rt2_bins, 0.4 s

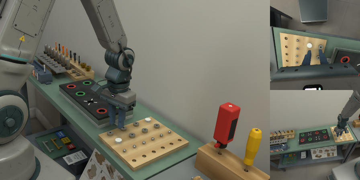R 434 -9 76, 0 1 -100, -2 100 1, 26. Base. Camera -146 -526 552, 72 56 -42, 63 -77 6

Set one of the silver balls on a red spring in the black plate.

0 103 81 120 128 128 85 194 128 128 128
